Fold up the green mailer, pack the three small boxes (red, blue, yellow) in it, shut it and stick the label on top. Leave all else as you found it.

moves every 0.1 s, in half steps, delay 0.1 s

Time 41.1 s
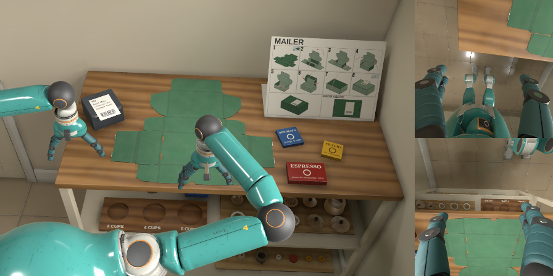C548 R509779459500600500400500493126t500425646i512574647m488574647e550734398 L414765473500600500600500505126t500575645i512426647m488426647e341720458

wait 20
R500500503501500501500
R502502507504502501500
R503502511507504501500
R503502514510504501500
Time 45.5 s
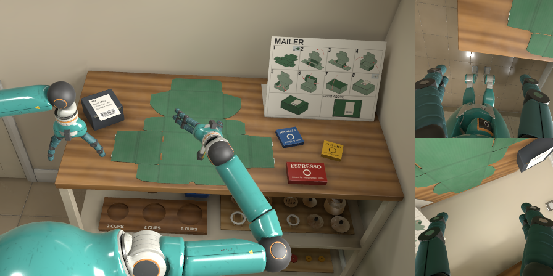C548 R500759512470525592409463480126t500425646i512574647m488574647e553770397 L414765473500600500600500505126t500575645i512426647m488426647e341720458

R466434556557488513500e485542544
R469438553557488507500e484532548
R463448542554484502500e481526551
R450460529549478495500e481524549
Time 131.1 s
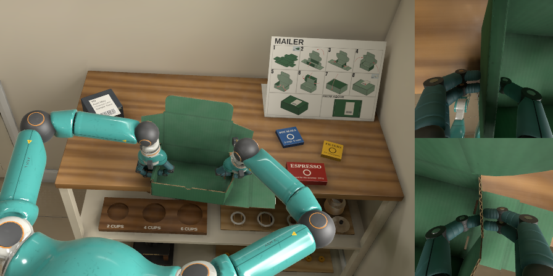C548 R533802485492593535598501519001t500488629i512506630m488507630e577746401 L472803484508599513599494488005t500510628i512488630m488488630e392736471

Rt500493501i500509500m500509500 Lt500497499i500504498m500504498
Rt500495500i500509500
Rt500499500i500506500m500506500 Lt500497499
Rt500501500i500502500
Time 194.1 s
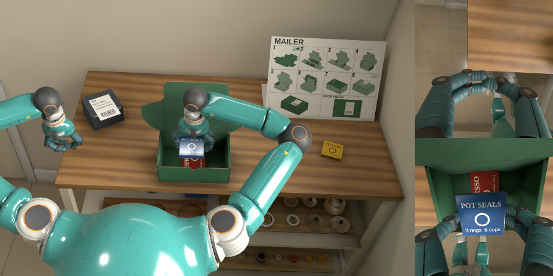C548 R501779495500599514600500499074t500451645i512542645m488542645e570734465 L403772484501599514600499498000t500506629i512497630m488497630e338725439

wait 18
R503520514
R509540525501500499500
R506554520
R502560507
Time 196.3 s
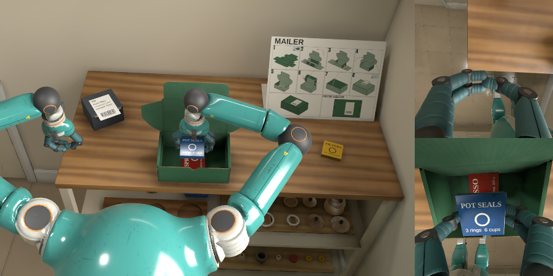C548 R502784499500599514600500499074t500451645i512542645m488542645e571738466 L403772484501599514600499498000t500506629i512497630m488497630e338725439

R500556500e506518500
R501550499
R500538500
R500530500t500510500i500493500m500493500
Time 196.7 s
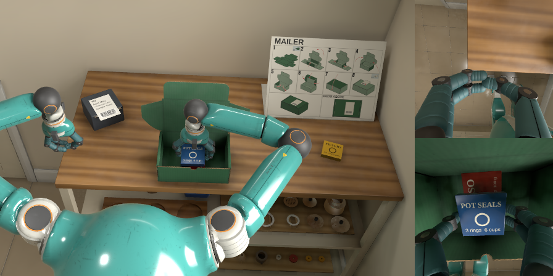C548 R502796499501599514600500499074t500451645i512542645m488542645e571742466 L403772484501599514600499498000t500506629i512497630m488497630e338726439

R500516500t500503500i500498500m500498500
Rt500499500i500501501m500501501
Rt500498500i500502502m500502502
Rt500497500i500503501m500503502
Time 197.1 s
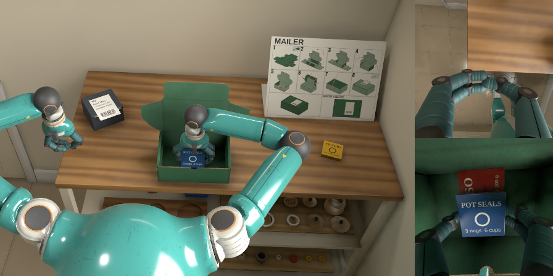C548 R502799499500599514600500499077t500449645i512544645m488544645e572743466 L403772484501599514600499498000t500506629i512497630m488497630e338726439

Rt500496500i500504501m500504501
Rt500493500i500508500m500509500
Rt500497500i500508500
Rt500499500m500506500
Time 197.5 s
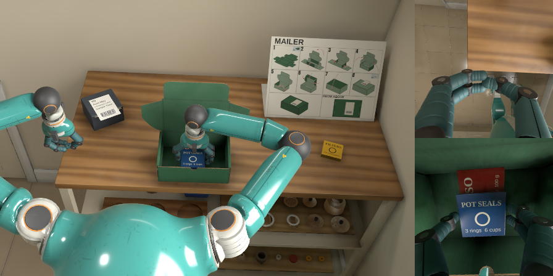C548 R502799499500599514600500499088t500444645i512550647m488550646e572743466 L403772484501599514600499498000t500506629i512497630m488497630e338726439

hold
Rt500501500
hold
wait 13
R500460492
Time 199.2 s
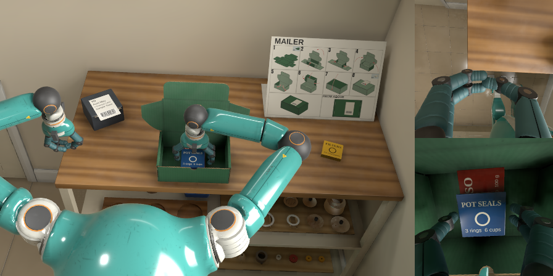C548 R502799499500599514600500499092t500445645i512554646m488554646e572743466 L403772484501599514600499498000t500506629i512497630m488497630e338726439

R498418484
R498400482
R501410482
R501444490
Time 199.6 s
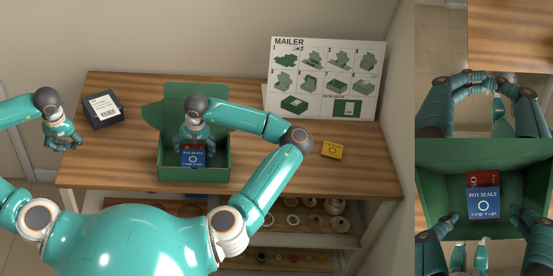C548 R502780495500599515600500499092t500445645i512554646m488554646e571735464 L403772484501599514600499498000t500506629i512497630m488497630e338726439

R500482497
hold
hold
hold
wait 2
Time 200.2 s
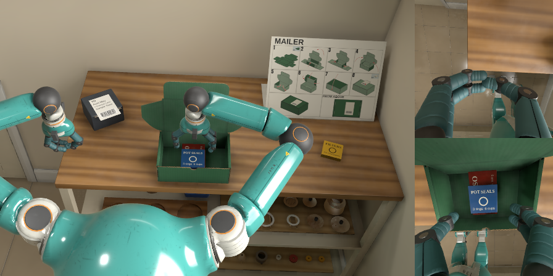C548 R502778495500599514600500499092t500445645i512554646m488554646e571734464 L403772484501599514600499498000t500506629i512497630m488497630e338726439

B500498498
B501492492
B501485485
B502478479
B503472475
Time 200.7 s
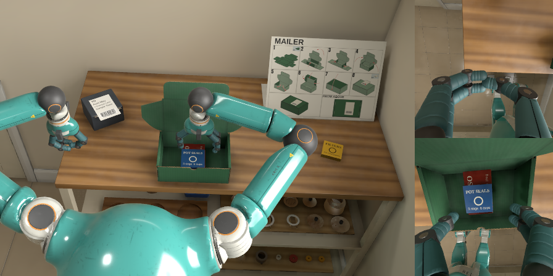C548 R509778494501599514600499496092t500445645i512554646m488554646e580734460 L411772486502599514600499495000t500506629i512497630m488497630e346726444

B503469471
B503467469
B503466468
B503467470
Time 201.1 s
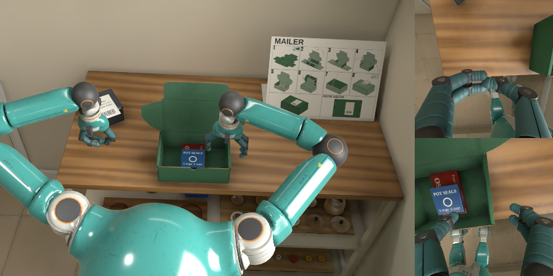C548 R533778490502599514599500487092t500445645i512554646m488554646e601734450 L434772491503599514599499486000t500506629i512497630m488497630e367726456

B503471473
B503477477
B502483482
B501489489
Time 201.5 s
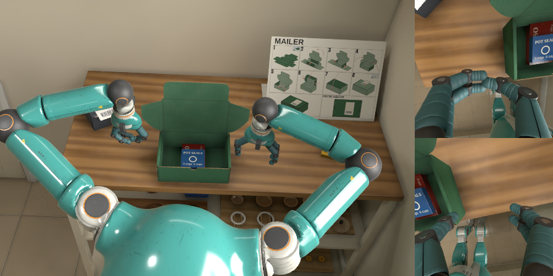C548 R554778485503599514598500479092t500445645i512554646m488554646e617734441 L455771494503599514598500479000t500506629i512497630m488497630e383726463

hold
hold
hold
hold
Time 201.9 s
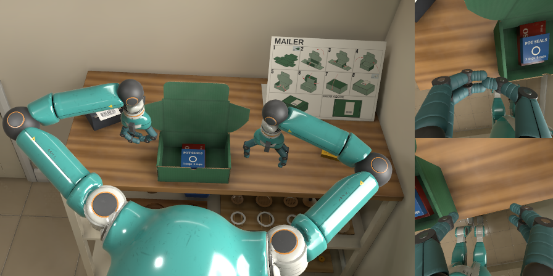C548 R557778484503599514598500478092t500445645i512554646m488554646e618734440 L458772494504599514597499477000t500506629i512497630m488497630e385726464

hold
hold
hold
hold
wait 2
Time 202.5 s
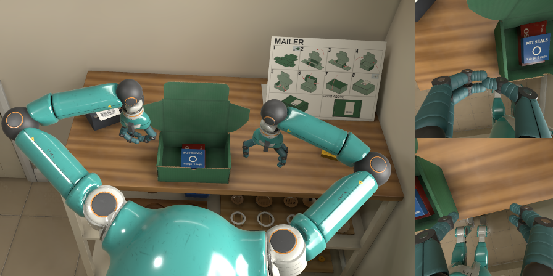C548 R557778484503599514598500478092t500445645i512554646m488554646e618734440 L458772494504599514597499477000t500506629i512497630m488497630e385726464

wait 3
R543502522499502501500
R584504545497504500500
R603506554496504502500
R602508553
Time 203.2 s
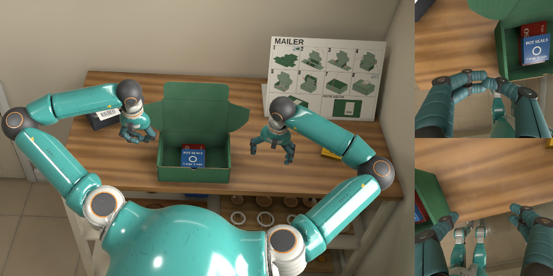C548 R568779490503599512597500476092t500445645i512554646m488554646e622736435 L458772494504599514597499477000t500506629i512497630m488497630e385726464

R602506553497504500500
R599504553497504500500
R599506553497504500500
R602506553497504500500e499502501
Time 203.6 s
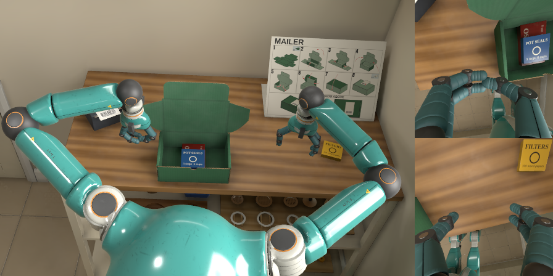C548 R590780501502600509597500474092t500445645i512554646m488554646e625739433 L458772494504599514597499477000t500506629i512497630m488497630e385726464

R600506552499504499500
R597506552499504499500
R599510553497504500500
R592520552497504500500
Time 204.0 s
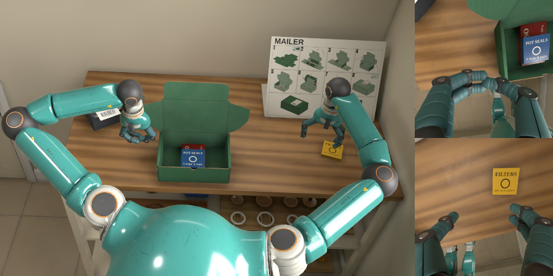C548 R612781512501600506596501471092t500445645i512554646m488554646e621740438 L458772494504599514597499477000t500506629i512497630m488497630e385726464

R566552538499504499500
R537576522499504499500
R516558510499502499500
R503520503
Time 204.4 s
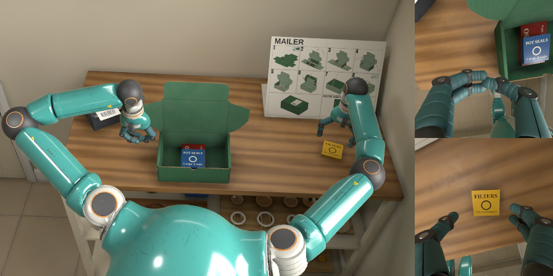C548 R625793518501600503595500469092t500445645i512554646m488554646e618745443 L458772494504599514597499477000t500506629i512497630m488497630e385726464

hold
hold
R500500500
hold
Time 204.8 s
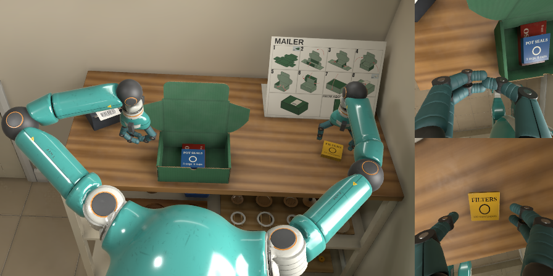C548 R625794519501600503595500469092t500445645i512554646m488554646e618745443 L458772494504599514597499477000t500506629i512497630m488497630e385726464

hold
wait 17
R501526499
R501552499500502500500
R501558499
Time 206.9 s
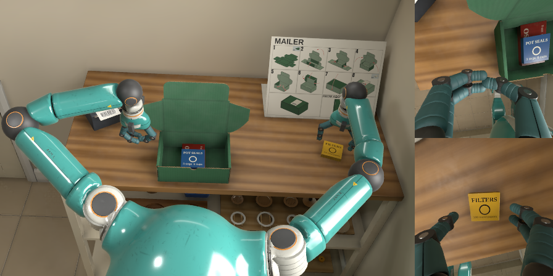C548 R625798518501600503595500469092t500445645i512554646m488554646e619747443 L458772494504599514597499477000t500506629i512497630m488497630e385726464

R501546499
R500526497
R500508500
hold
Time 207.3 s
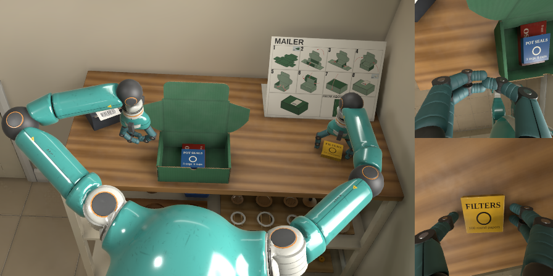C548 R625805518501600503595500468092t500445645i512554646m488555646e620750442 L458772494504599514597499477000t500506629i512497630m488497630e385726464

Rt500505500i500495500m500495500
Rt500512497i500488496m500487497
Rt500512497i500488496
Rt500509496i500492497m500487494
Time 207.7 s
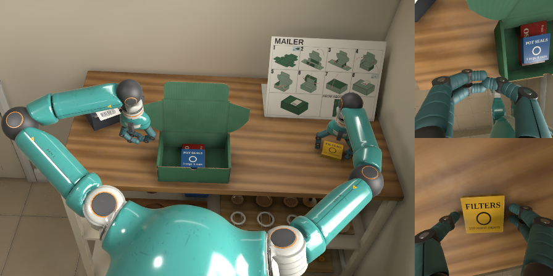C548 R625805518502600503595500468078t500452644i512546645m488549645e620750442 L458772494504599514597499477000t500506629i512497630m488497630e385726464

Rt500505497i500495496
Rt500506497i500497500m500497501
Rt500511497i500494501m500496503
Rt500515496i500491501m500492502
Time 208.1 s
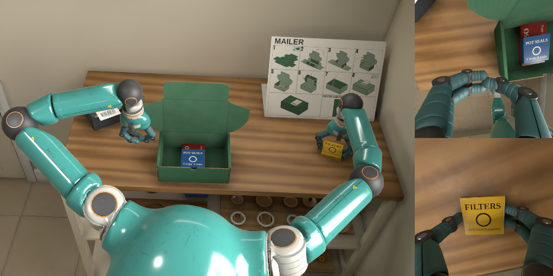C548 R625806518501600503595500468067t500458641i512542642m488542642e620750442 L458772494504599514597499477000t500506629i512497630m488497630e385726464

Ri500488500m500488500
Rt500515497i500486498m500486499
Rt500515497i500485498
Rt500516496m500486498
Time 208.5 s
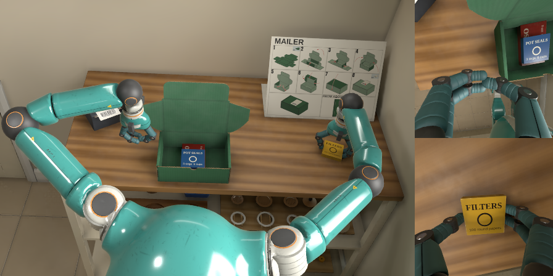C548 R625806518501600503595500468065t500460640i512541643m488541644e620750442 L458772494504599514597499477000t500506629i512497630m488497630e385726464

Rt500517496i500485498m500486498
Rt500518496m500485498
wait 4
R500454500 L462500508
R496406499 L424500516
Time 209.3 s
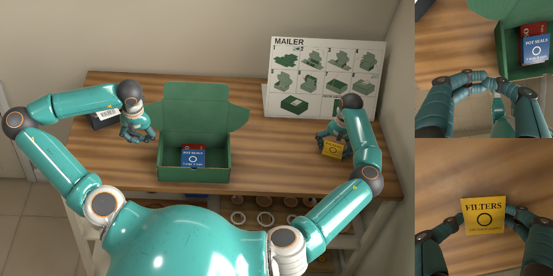C548 R625802518501600503595500468064t500460640i512541643m488541644e619749442 L456772495504599514597500477000t500506629i512497630m488497630e383726462

R480388492500498500500 L407498516500500500500
R461404485500496500500 L410500516
R433438477503494500500 L411500517
R407470467503494500500 L417500517
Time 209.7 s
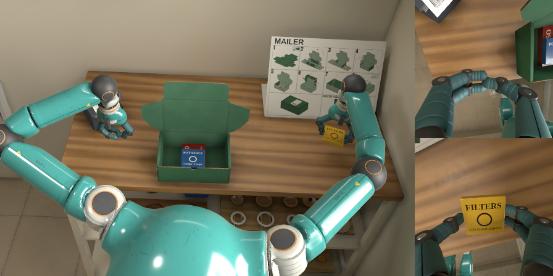C548 R617783515501600505596500470064t500460640i512541643m488541644e620740440 L436771499504599514597499477000t500506629i512497630m488497630e373731448

R396486461500494500500e514486477 L446498510
R393490461501492501500 L480500503500500503500
R392494463501492501500i500484497
R393496461501492501500
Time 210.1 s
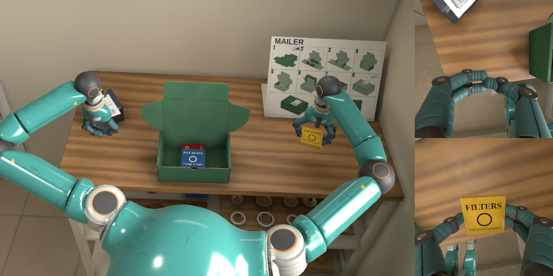C548 R594780507502600507597500476064t500460640i512541643m488541644e622738437 L429771500503599514597500477000t500506629i512497630m488497630e372732444

R393494461501492501500
R393492461501492501500
R392492463500492500500
R392492463500492500500
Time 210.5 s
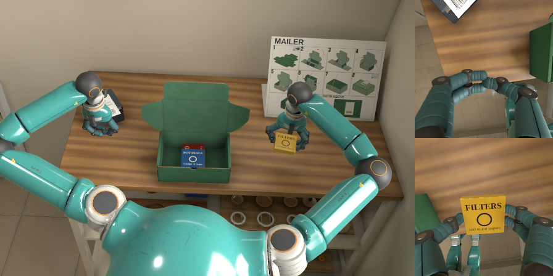C548 R571779499502600508598500481064t500459640i512541643m488541644e618737441 L429771500503599514597500477000t500506629i512497630m488497630e372732444

R390494464501492501500e465488533
R392496471501492501500e454484539
R391498481501492501500
R388500490503492500500
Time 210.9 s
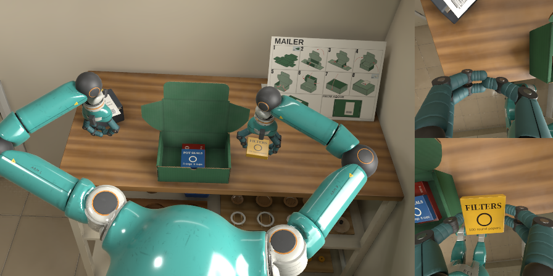C548 R547778494501599510599500487064t500459640i512541643m488541644e608735450 L429771500503599514597500477000t500506629i512497630m488497630e372732445

R387502497503492500500
R387504502503492500500
R387504505503492500500
R387504505503490500500
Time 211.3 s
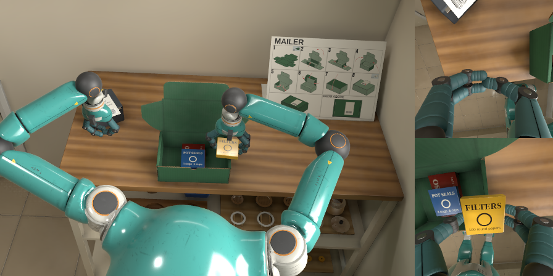C548 R522778494501599512600500493064t500459640i512541643m488541644e590734461 L429771500503599514597500477000t500506629i512497630m488497630e372732445

R388504504503492500500
R395504502503492500500
R435504501e442492511
R477502500
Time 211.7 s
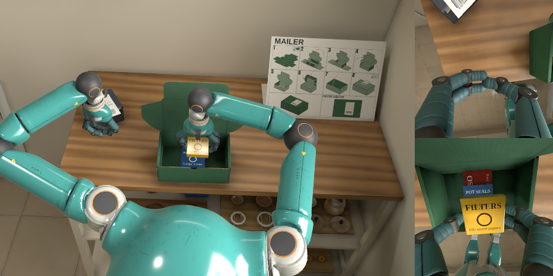C548 R502779495501599513600499499064t500459640i512541643m488541644e572732467 L429771500503599514597500477000t500506629i512497630m488497630e372732444

hold
R503500500500500503500
hold
Rt500518497m500485497
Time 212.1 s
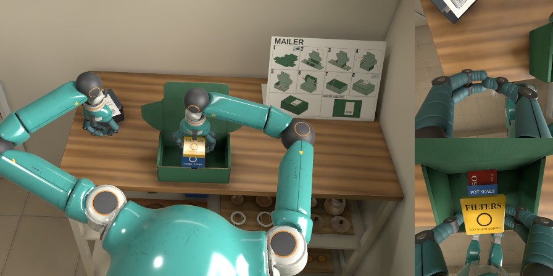C548 R502779495500599514600500499064t500459640i512541643m488541644e572732467 L429771500503599514597500477000t500506629i512497630m488497630e372732444

hold
hold
hold
hold
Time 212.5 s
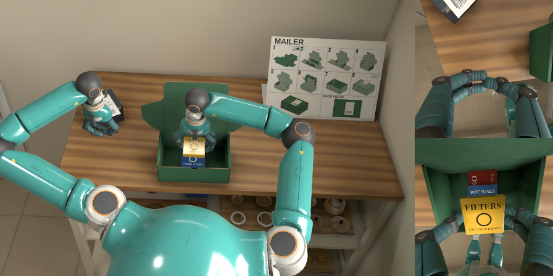C548 R502779495500599514600500499064t500459641i512540643m488540643e572732466 L429771500503599514597500477000t500506629i512497630m488497630e372732444

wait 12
R500522517
R501546528
R502560521
R500558508
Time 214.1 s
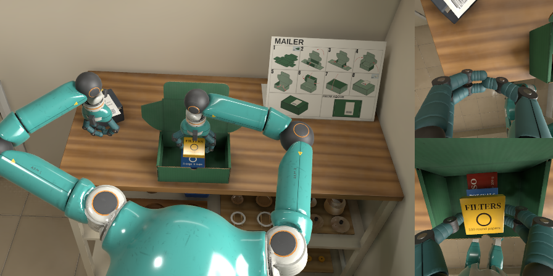C548 R502785499500599513600500499064t500459641i512540643m488540643e572737468 L429771500503599514597500477000t500506629i512497630m488497630e372732444

R500548500
R500536500t500514498i500489498m500489498
R500520500t500505500i500496500m500496500
Rt500499501i500501501m500501501
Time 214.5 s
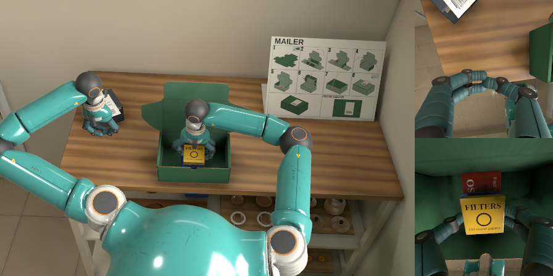C548 R502795499500599514600500499065t500458641i512540643m488540643e573741468 L429771500503599514597500477000t500506629i512497630m488497630e372732444

Rt500498503i500502503m500502503
Rt500497503i500503503m500503503
Rt500497503i500504503m500504503
Rt500495502i500505501m500505501
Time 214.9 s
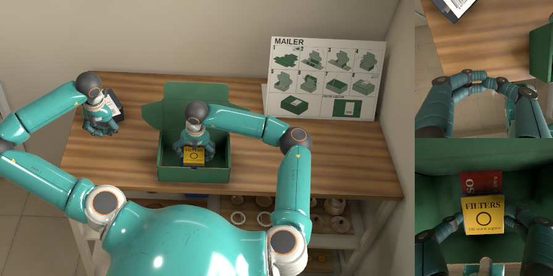C548 R502795499500599514600500499072t500454644i512544646m488544646e573742468 L429771500503599514597500477000t500506629i512497630m488497630e372732444

Ri500505500
Ri500503500m500503500
hold
hold
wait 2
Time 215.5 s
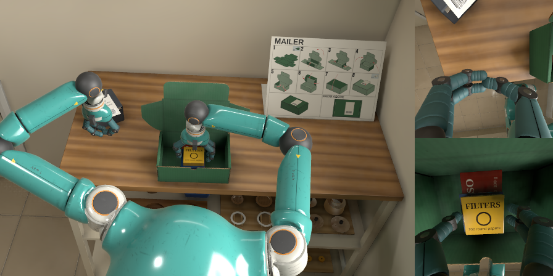C548 R502795499500599514600500499081t500451645i512548647m488548647e573742468 L429771500503599514597500477000t500506629i512497630m488497630e372732444

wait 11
R500466500
R500434500
R499418499
R500426497
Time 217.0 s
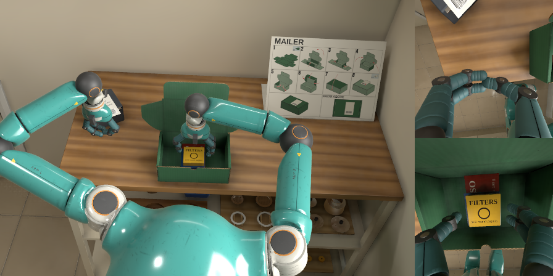C548 R502784499500599514600500499081t500451645i512548647m488548647e572736467 L429771500503599514597500477000t500506629i512497630m488497630e372732444

R500454500
hold
hold
hold
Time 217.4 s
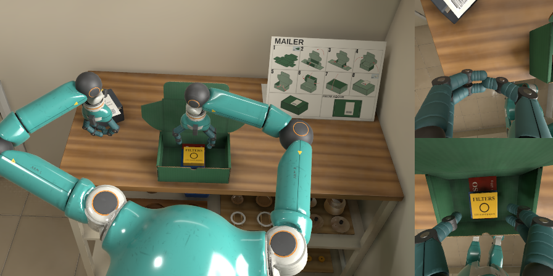C548 R502778499500599514600500499081t500451645i512548647m488548647e571733467 L429771500503599514597500477000t500506629i512497630m488497630e372732444

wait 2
B499501500
B495506500
B489512500
B482519500
R497498497 B477525500
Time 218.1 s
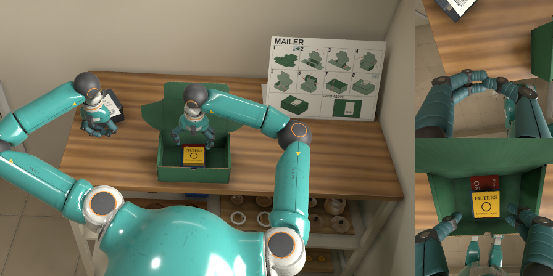C548 R498778497500599514600501499081t500451645i512548647m488548647e565733464 L425771498503599514597500477000t500506629i512497630m488497630e366732441

B473529500
B471532501
B469533501
B468534500
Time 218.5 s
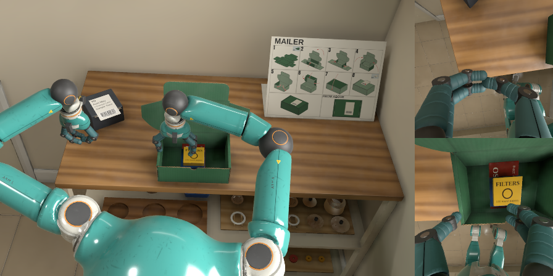C548 R483778488500599514600500499081t500451645i512548647m488548647e549733455 L410771489503599514597500478000t500506629i512497630m488497630e350732432

B470533500
B472531500
B476526500
B481521500
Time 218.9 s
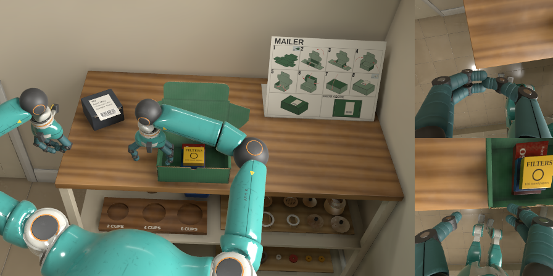C548 R466778479500599514600500499081t500451645i512548647m488548647e534733446 L393771480503599514597500478000t500506629i512497630m488497630e334732423

B487514500
B493508500
hold
hold
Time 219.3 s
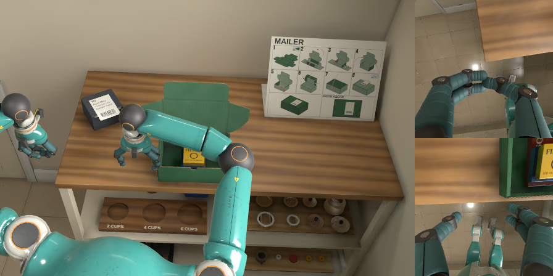C548 R459778475500599514600500499081t500451645i512548647m488548647e528733443 L386771476503599514597500477000t500506629i512497630m488497630e329732420

hold
hold
hold
hold
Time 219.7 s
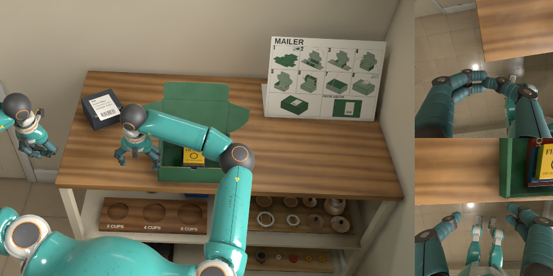C548 R460778475500599514600500499081t500451645i512548647m488548647e529733443 L387771476503599514597500478000t500506629i512497630m488497630e329732421

hold
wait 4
R521500504501492501500t500503500i500499500m500499500 L544486503506512503500
R543502508504486504500t500508500i500495500m500496500 L586470505510524507500
R554504510506484506500t500503500i500498500m500499500 L608464506511530508500t500501500i500499500m500499500
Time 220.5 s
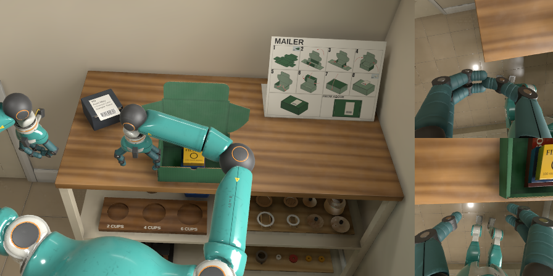C548 R462778476499599515600501503079t500452645i512548647m488548647e534733442 L392769477503599516596502472000t500506629i512497630m488497630e333730427

R553504509504482504500t500508500i500494500m500494500 L605464506513530507500t500503500i500496500m500496500
R548502507506482503500t500501498i500497499m500497499 L602464506511530505500t500507500i500492500m500492500
R550502509506484503500t500505500i500496500m500496500 L602466506511528505500t500504501i500495500m500495500e569468569
R553502509504484504500t500510498i500492500m500492500 L603466508513528507500t500506501i500493500m500493500e575466563
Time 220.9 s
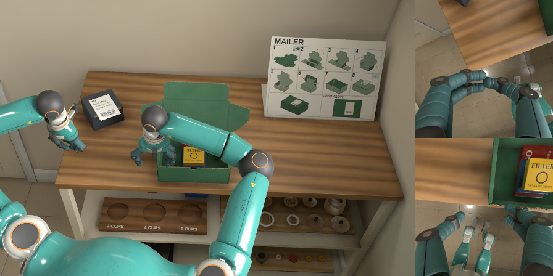C548 R473779478494598518599504515068t500458644i512543646m488543646e546736439 L415762478502597524587510452000t500510629i512492630m488492630e347724444

R553502509504482504500t500502494i500496493m500496493 L602464506513528507500e579466556
R550502509506482506500t500500493m500497493 L602464506511530505500t500504500i500496500m500496500e585468551
R550502509506484506500t500498493i500500493m500500493 L602466506511530505500t500503500i500497500m500497500e586470543
R550502509506484503500t500500495i500498494m500498494 L601466505513528507500i500497500m500497500
